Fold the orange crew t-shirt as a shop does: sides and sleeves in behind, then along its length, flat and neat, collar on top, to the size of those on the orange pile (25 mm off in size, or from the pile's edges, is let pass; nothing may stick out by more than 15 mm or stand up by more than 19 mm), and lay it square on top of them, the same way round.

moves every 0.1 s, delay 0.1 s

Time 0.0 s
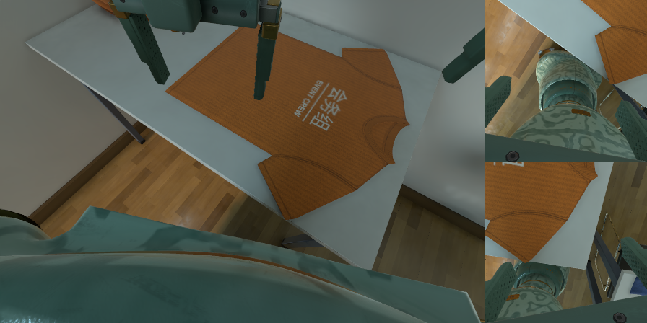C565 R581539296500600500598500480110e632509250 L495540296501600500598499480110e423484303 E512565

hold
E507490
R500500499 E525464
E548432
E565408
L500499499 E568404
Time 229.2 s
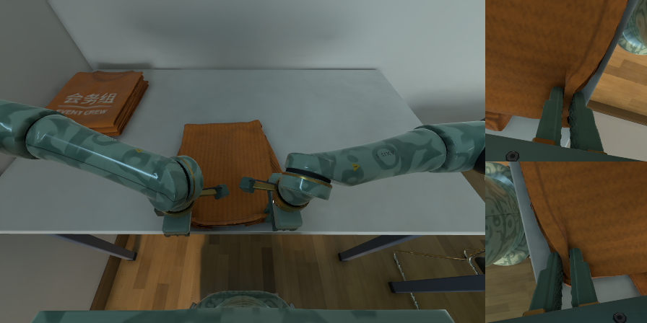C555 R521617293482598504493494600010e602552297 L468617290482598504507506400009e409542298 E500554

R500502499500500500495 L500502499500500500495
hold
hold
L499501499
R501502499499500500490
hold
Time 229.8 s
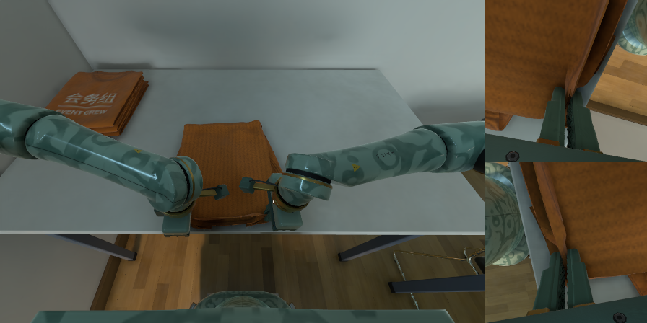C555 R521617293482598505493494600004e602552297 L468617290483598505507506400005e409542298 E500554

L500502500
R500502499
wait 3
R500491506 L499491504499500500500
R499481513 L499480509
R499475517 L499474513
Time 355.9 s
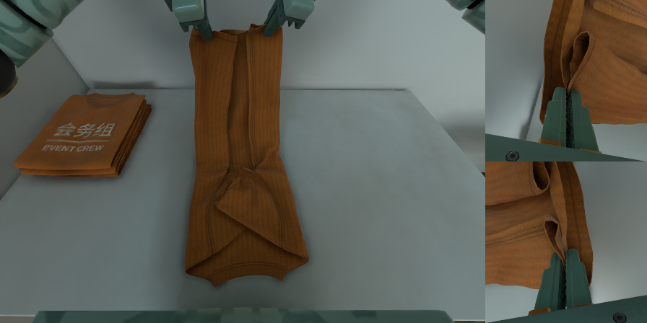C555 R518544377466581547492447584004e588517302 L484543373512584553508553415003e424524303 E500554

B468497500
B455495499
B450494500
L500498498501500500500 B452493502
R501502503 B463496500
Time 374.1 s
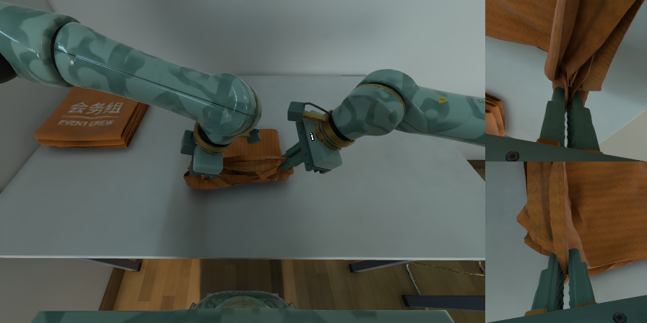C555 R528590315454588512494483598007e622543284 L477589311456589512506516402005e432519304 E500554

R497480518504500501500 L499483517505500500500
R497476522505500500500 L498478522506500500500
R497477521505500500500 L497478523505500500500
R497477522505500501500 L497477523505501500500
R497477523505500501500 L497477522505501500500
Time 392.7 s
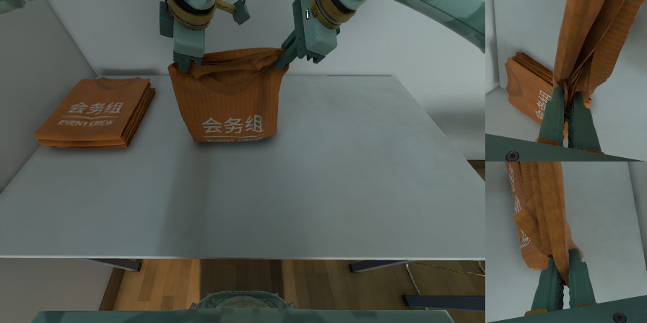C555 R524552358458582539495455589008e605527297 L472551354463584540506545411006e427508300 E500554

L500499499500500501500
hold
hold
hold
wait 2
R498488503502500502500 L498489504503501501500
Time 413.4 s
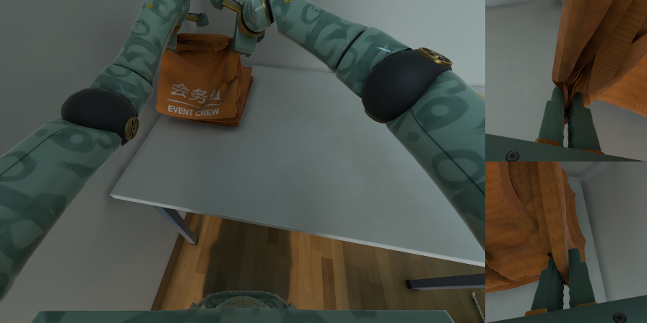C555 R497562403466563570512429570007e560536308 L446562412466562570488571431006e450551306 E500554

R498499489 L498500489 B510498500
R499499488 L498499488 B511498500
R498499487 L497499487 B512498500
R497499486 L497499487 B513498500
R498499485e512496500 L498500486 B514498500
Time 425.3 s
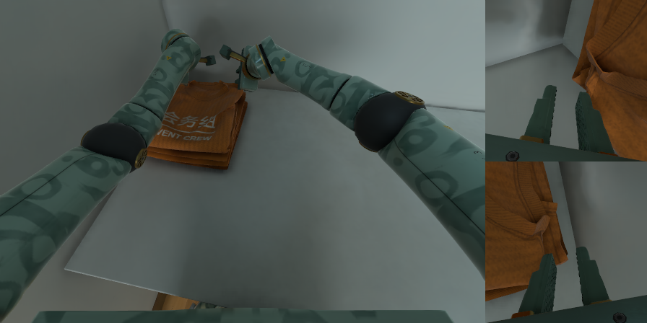C555 R501586401467564570512430570023e567549307 L449585409469564570489571430022e449565301 E500554

R510490473491501500500 L505481477494502498500
R510490473491501500500 L505481477494502498500
R510491473491501499500 L505482477494502498500
R510491473491501499500 L505481477493502498500
R510490473491501499500 L505481477493502498500
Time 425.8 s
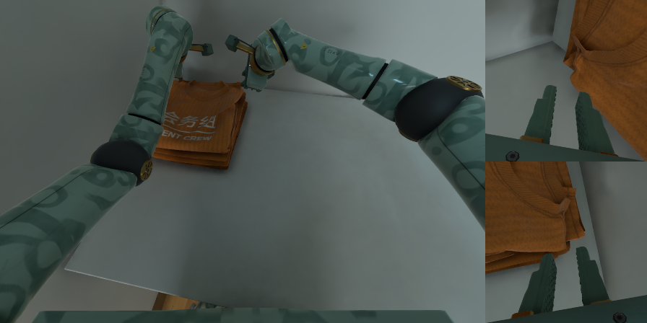C555 R506581388469574560513441580023e579543307 L452576397475572564488564424022e452569299 E500554

R510490473491501499500 L505480477494502498500
R509490473490501500500 L506481477494502498500
R510490473490502500500 L505481477493502499500e513495500
R510489473491502499500 L505481477493502499500
R509489473491501499500 L505481477494502498500
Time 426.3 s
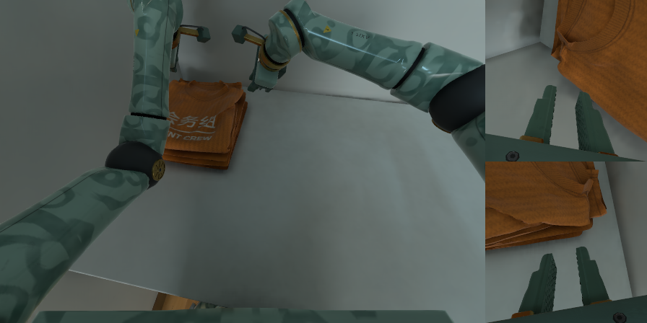C555 R512576374471582549515454587023e587537305 L454566386479580557487555418022e459568298 E500554

R509490475491501499500 L505482478494502498500
R506494484 L504487486
R502498493
L501499499499500500500
R500499500499500500500 L500500499
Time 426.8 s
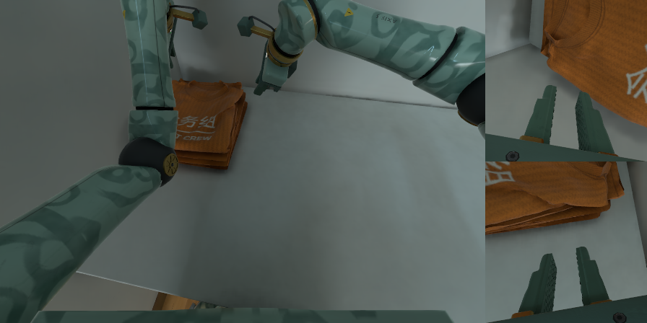C555 R515573366473587541516462591023e590534304 L456561379482583552486551415022e464566298 E500554

R500499499
hold
hold
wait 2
R500500499
hold
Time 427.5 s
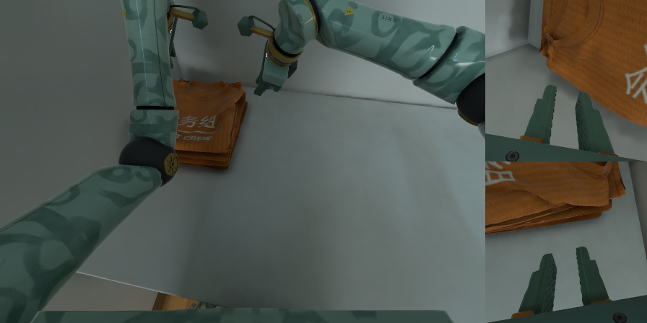C555 R515573366473587541516462591023e590534304 L456561379483584552486550415022e464566298 E500554

hold
hold
R493506511503500500495
R487513522507500499491
R483517528508499499500
R483516528509499499496
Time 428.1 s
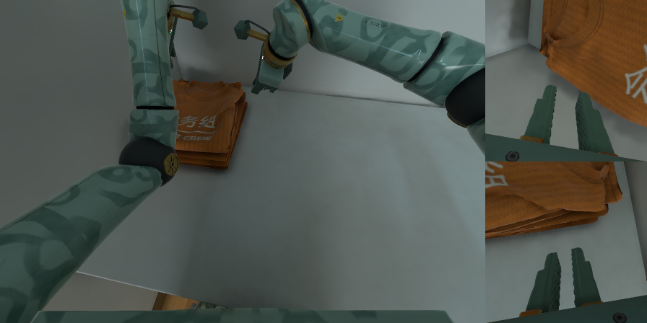C555 R511577372473585545515457589014e584538306 L456561379483584552486550415022e464566298 E500554

R483515528509500499500
R484516528509500498500
R484516528509500498500
R483516527509500499491
R483515527509500499500
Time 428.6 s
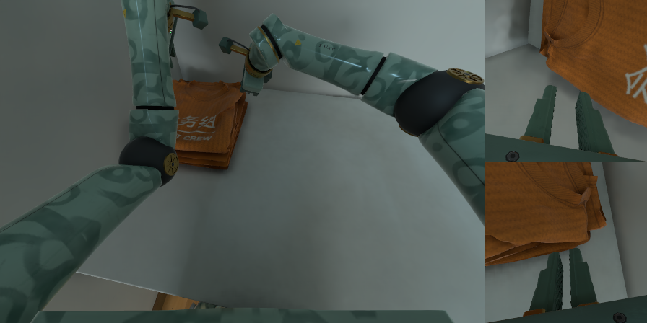C555 R503586386475578557513445582000e570544307 L456561379483584552486550415022e464566298 E500554

R485515526508500499500
R490514517506500499500
R496513507
R500512501
R500513500
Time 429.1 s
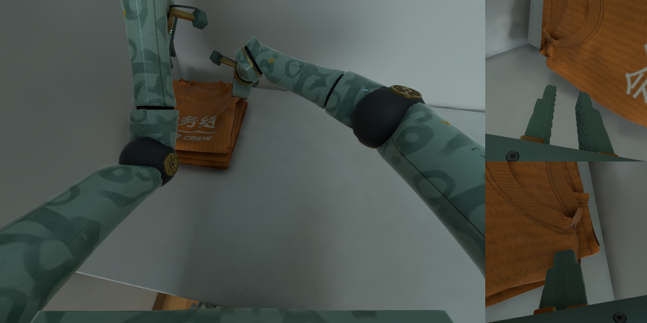C555 R498593395476573564512437577000e560549307 L456561379483584552486550415022e464566298 E500554

R500514500
R500512501
R502508504501500500500
R502502507502500500500
R502500508502500500500
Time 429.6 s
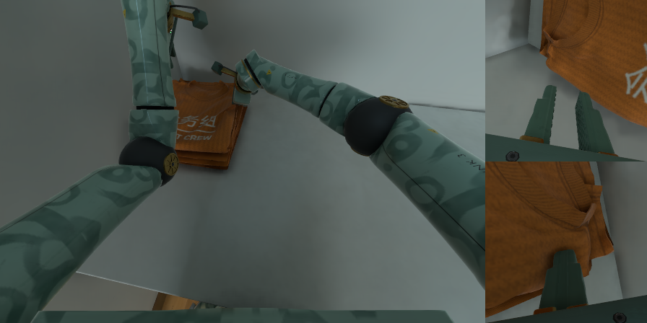C555 R498599397476573564512436576000e557552306 L456561379483584552486550415022e464566298 E500554

R502500509503500500500
R503500509503500499500
R503500509
R501500505501500500500
hold
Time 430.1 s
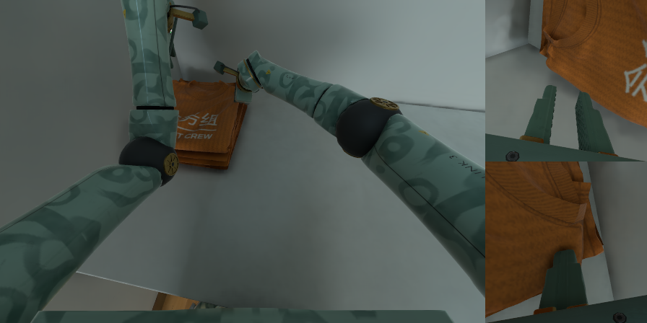C555 R499599401476570567512434574000e554552305 L456561379483584552486550415022e464566298 E500554

R501500500
hold
hold
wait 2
R500492500
R500484499501501500500
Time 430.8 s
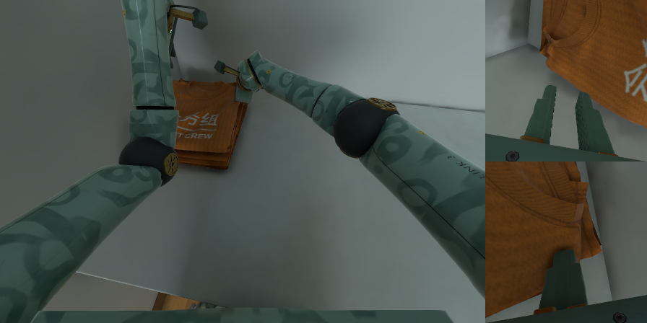C555 R499599401476570567512434574000e554552306 L456561379483584552486550415022e464566298 E500554

R500479499
R500480497500501499500
R499484489499501499500
R499488480498501499500e521489503
R499492474498501499500
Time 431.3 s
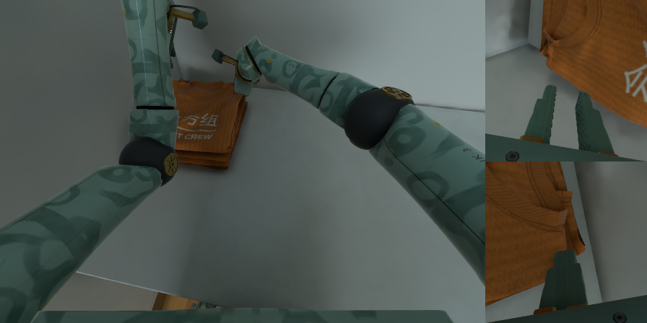C555 R499590398478570568513433573000e561547307 L456561379483584552486550415022e464566298 E500554

R499492473498502498500
R499493473497502498500
R499492473
R499492473497501499500
R498492473497501498500
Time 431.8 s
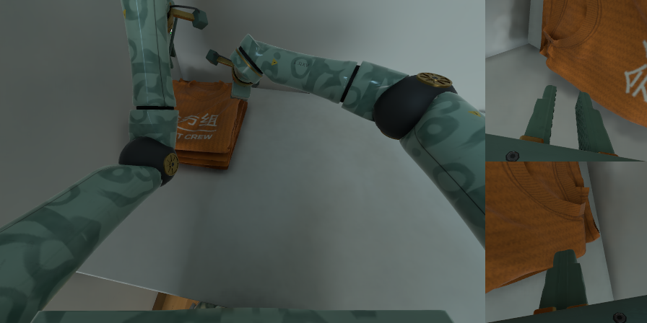C555 R499587385481573566513435575000e570543308 L456561379483584552486550415022e464566298 E500554

R498491474497502498500
R498493475
R500495484498501499500
R500498493
hold
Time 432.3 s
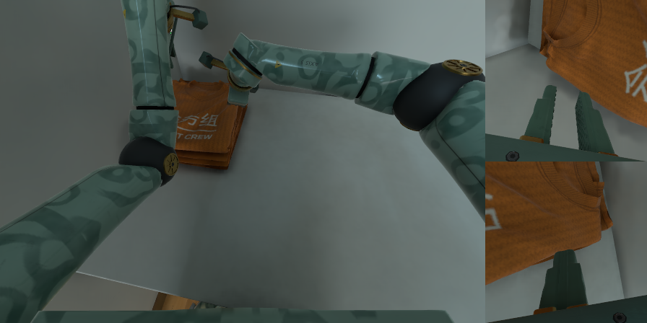C555 R498583374485576563514438577000e572539308 L456561379483584552486550415022e464566298 E500554

hold
hold
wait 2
R499498500
hold
hold
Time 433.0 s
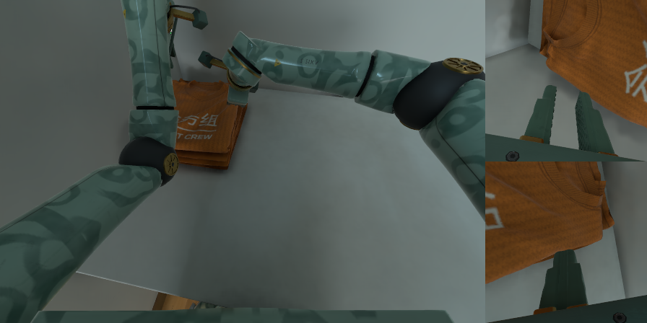C555 R498583374485576563513438578000e572539308 L456561379483584552486550415022e464566298 E500554

hold
R507501497499498503511 L503502503500501499500
R513502496498497505522 L506504506501501498500
R517503496497496507500 L508505507502501498500
R515502496496496507533 L508506507502502498500
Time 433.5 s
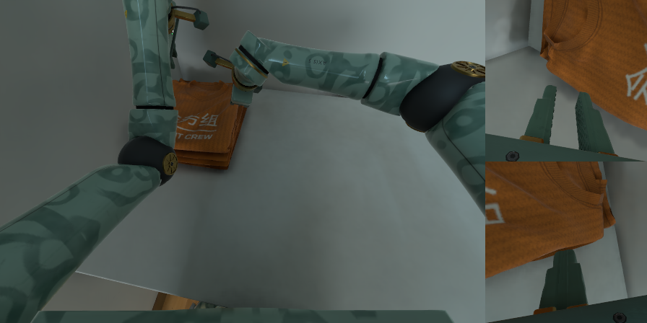C555 R501584373480576561514440579000e579541307 L458562380484583553486551415022e463566298 E500554

R515502495496496507500 L507506507501502497500
R515502495496496507540 L507506507501501497500
R516503495496496507519 L507505507502501498500
R515503495496496507515 L508505507502502498500
R515502495497496507500 L510508508502502497500
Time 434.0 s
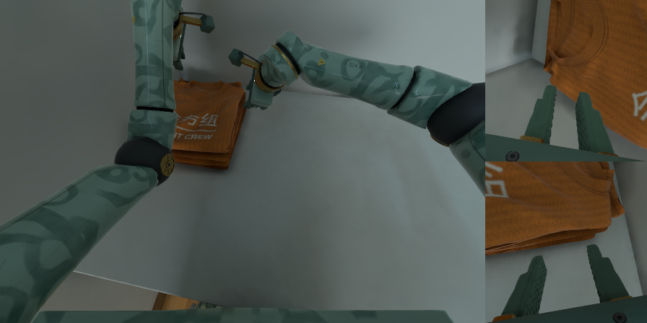C555 R509585371466577554515448584055e591546303 L461565385489583555486554417022e462567298 E500554

R515502495497496507509e521505491 L512510510503502496500
R514506496496496507500 L513511512503502496500
R512509497496497507509 L513511512504503496500
R510511497496497508500 L513511512504503496500
R510511496496497508510 L513512511504503496500
